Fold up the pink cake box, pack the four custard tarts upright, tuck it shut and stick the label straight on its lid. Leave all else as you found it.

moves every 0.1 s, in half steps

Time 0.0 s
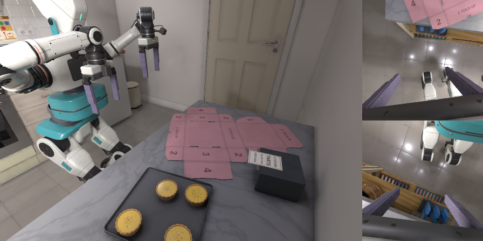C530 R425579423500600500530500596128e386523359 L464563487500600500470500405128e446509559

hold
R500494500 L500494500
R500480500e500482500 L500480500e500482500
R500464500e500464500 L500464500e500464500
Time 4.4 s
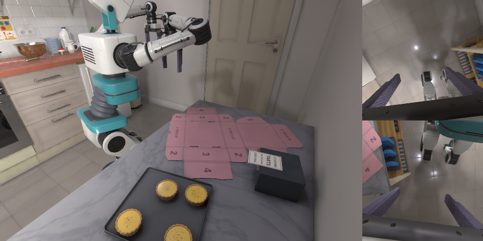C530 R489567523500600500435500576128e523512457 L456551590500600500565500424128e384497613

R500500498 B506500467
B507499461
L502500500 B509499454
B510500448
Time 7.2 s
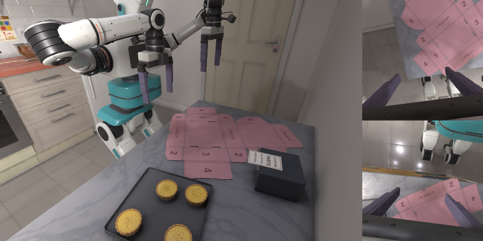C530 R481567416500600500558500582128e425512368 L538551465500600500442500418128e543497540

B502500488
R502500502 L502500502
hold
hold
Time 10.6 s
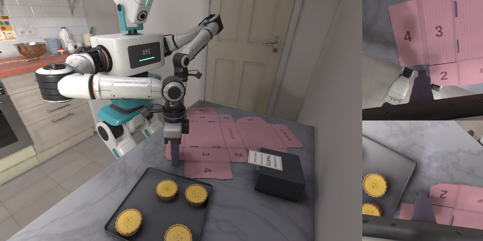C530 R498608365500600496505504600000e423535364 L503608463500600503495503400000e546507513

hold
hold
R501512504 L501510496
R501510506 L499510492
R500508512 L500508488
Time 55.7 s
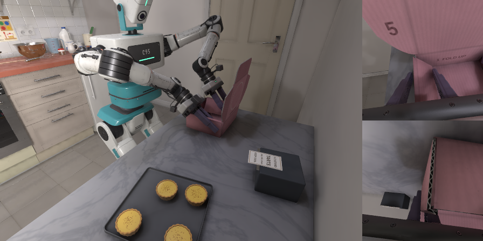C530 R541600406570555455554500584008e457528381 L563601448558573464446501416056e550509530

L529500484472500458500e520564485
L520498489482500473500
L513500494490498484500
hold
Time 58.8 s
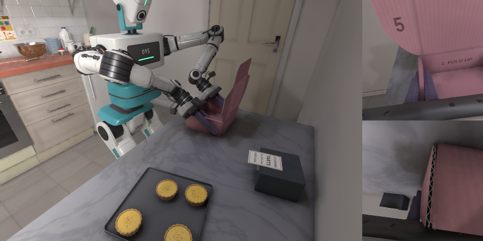C530 R542602406570555455553502585010e458530381 L568602448570555456446501416010e553521528

hold
hold
R508526503494500497517 L501528492501498494517
hold
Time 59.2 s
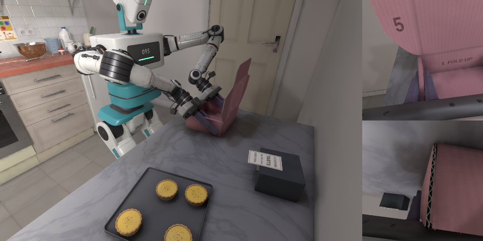C530 R542602406570555455553502585010e458530381 L568603448570556456446502416010e553521528

hold
L503524494499498492500
hold
hold
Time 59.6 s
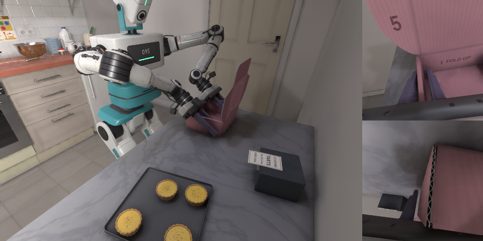C530 R542603407570557456552502585027e457529381 L567603447569557455444502417026e553520529

R508522499491504495500
R507522497488504496500 L506522499502494486500
R505522495484504498500 L508522501504494484500
R503522492482504499500 L510522501506494483500
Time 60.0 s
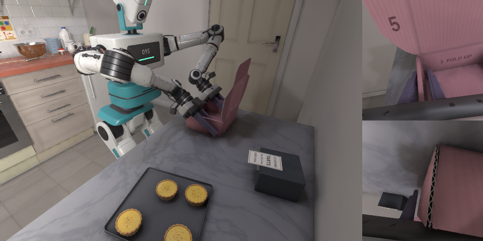C530 R541603406569557455551506586027e458529382 L568603448570557457444506417026e553520528

R503524490480504499500 L512522504509494481500
R503524490480506497500 L512524504507494481500
R503526492484506498500 L510524503505494482500
L508526501
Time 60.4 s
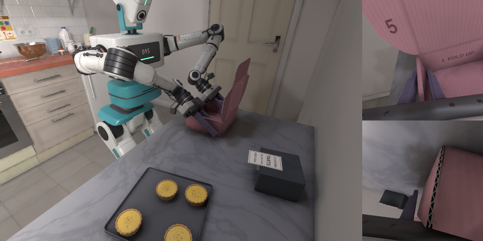C530 R541603405566556451551513585027e460528384 L568603449572557460444514418026e552519525

R505526495489504492500
hold
hold
R506514501499506490540 L505514495491494495500
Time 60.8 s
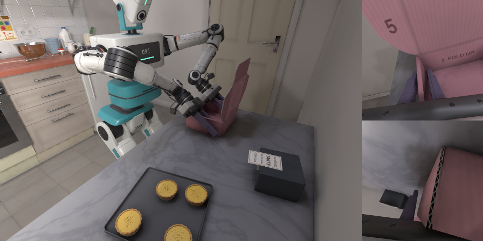C530 R541603405567557451551513585027e460528384 L568604449572557460444513418026e552519524

R507502505510506489540 L501500492486494502500
R505482511515506492540 L495480493485494508500
R496460514518506499540 L488460500492494515500
R475438519522504517524 L473440516506496527500e490458553
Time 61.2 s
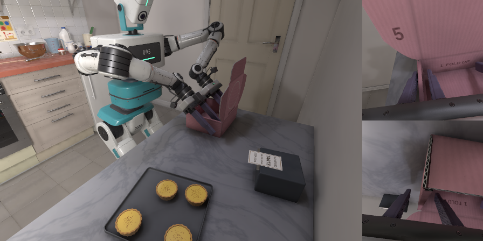C530 R540598408564564458554501584074e457526381 L566598449565564459446501416026e552516531

R456430522525502534500 L462430529519498537500e483446562
R450430523527502536500 L461428535524500542500
R453438518528508532500 L470430538522502542500
R458458500529522522500 L496438542516504541500
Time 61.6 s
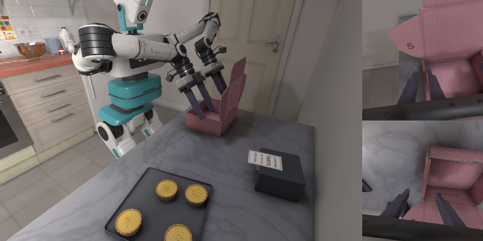C530 R530583412544585471558497581074e449513379 L559582457542586472446498416026e548505545

R462476481531540510500 L527446548508504542500
R459486462534558503500 L549450553504504543500
R452490451538572499500 L557452557502504543500
R449492446540578500500e444506470 L553454554500504540500
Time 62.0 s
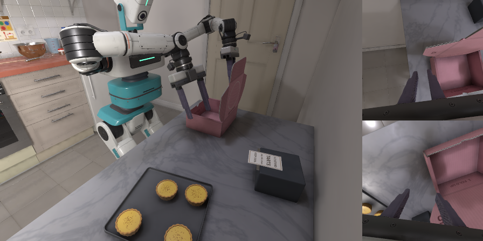C530 R520580403531593479588481543074e440514374 L569571469511596473446483417026e547508559

R451492445542580500500 L548458549501504535500
R454492443541580498500 L535468537501504524500
R456496441541580496500 L521482521500502516500
R459504434538578491500 L509492509
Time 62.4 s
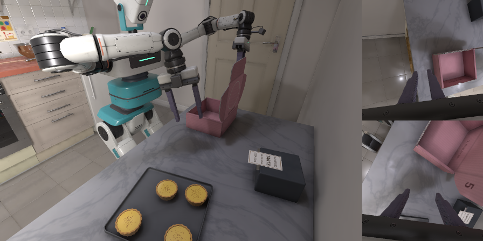C530 R510578390525597493594475477074e426517367 L576565476493596473448473419026e547511561

R465512422534576487500 L504500503502500500500
R468518413533574482500e408530483
R471524405529572478500 L500502500
R474528401527572478500
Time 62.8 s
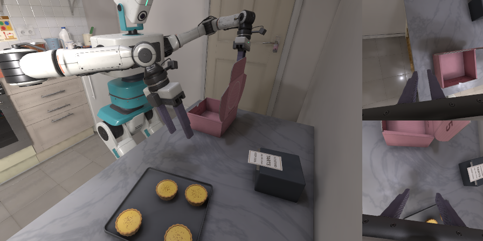C530 R503583370537593500561476425074e406524363 L576564476493596473448474419026e547511560

R474530399527574478500
R472528397527574478500
R472528399525572477500
R475526404523566479500
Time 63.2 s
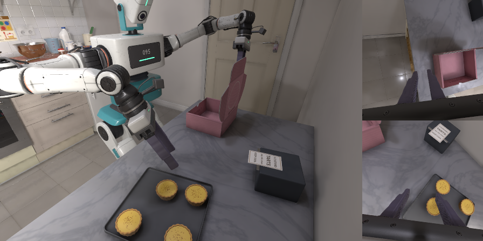C530 R497589348551586494508489401074e390532364 L576564476494596473448474418026e547511560

R478522414521560481500
R482516439516544486500
R489510462509526493500
R496504483503512496500
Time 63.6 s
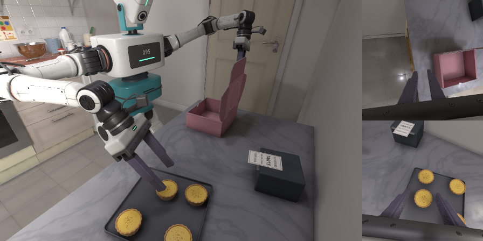C530 R494592336556582488479500402074e384535366 L576564476494596473448474418026e547511560

R499502494
hold
hold
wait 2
R500498502
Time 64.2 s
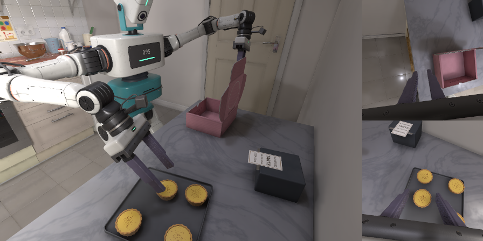C530 R493592336556582487478500402074e383535366 L576565476494596473448474418026e547511560

R498498502
hold
hold
hold
R504512499500500500495
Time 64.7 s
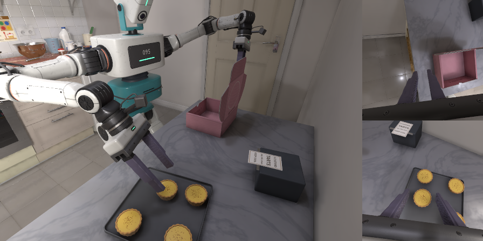C530 R493592336556582487478500402074e383535366 L576565476494596474448474418026e547511560

R507526495
R507538493
R507542495e514500498
R505538497500500500500
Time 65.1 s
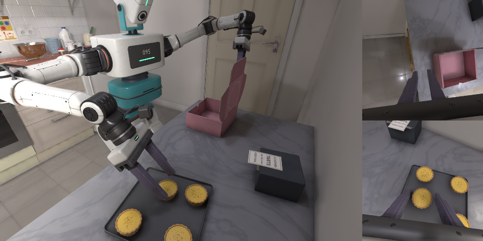C530 R495599335556582488478500402069e385536365 L576565476494596474448474418026e547511560

R502526498 L500500500
R498518500
hold
R500500500
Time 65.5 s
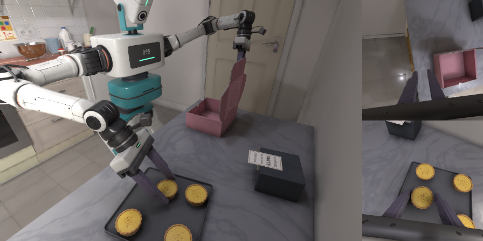C530 R495603334556582488478500402069e386536365 L576565476494596473448474418026e547511560

hold
R500498500500500500497
R500500500500500500496
R500500500
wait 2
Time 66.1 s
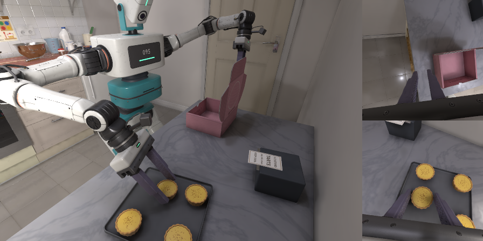C530 R495603334556582488478500402065e386536365 L576565476494596473448474418026e547511560

R500500500500500500497
hold
R500500500500500500497
hold
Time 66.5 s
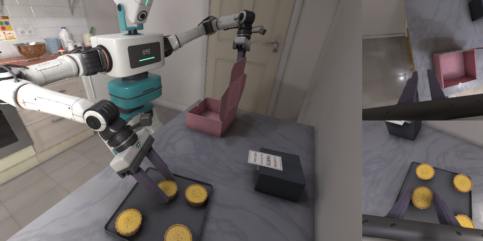C530 R495603334556582488478500402059e386536365 L576565476494596473448474418026e547511560

hold
hold
R500500500500500500497
R500500500500500500496
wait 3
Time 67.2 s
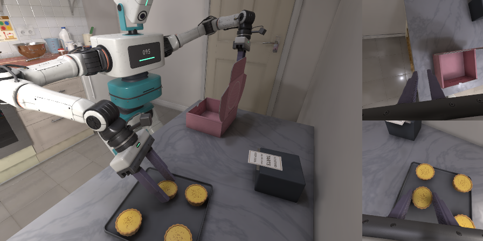C530 R495603334556582488478500402056e386536365 L576565476494596473448474418026e547511560

hold
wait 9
R498486502
R495472505
R496452512
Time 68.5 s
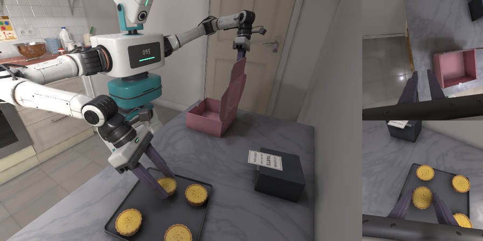C530 R494599335556582488478500402056e385536365 L576565476494596473448474418026e547511560

R501442524
R515452551502502502500
R527468577501502506500
R540476599501502506500
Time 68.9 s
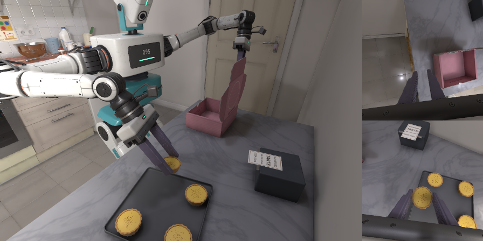C530 R498589348554583487477500403056e386533365 L576565476494596474448474418026e547511560

R545480609503504507500e554476490
R546480614503504507500
R546478614501504508500
R546478614503502507500
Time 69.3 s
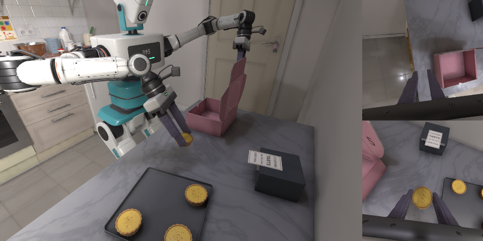C530 R509584373549586487474500403056e401528363 L576565476494596474448474418026e547511560

R546480614503502507500e594464505
R544482613503504507500
R546482614503504507500
R548486614
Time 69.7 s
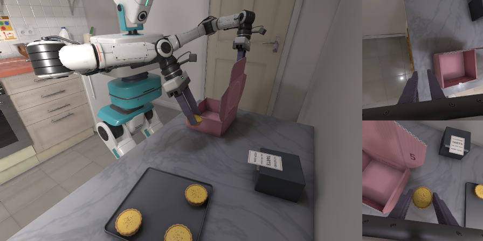C530 R519581399544589487472500404056e423520366 L576565476494596474448474418026e547511560

R550490614502500502500
R550498614502500502500e606474551
R553502613502502502500
R553502613502502502500
